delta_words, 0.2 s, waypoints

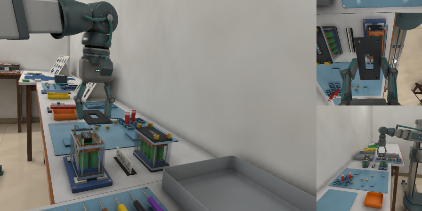R -150 139 540, 0 100 1, -86 0 -51, 57. Base. Camera 1086, 2 19 98, 100 -9 0

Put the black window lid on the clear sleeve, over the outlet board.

R left 9 down 18 near 26 tipaway 0 close 6 B500500500
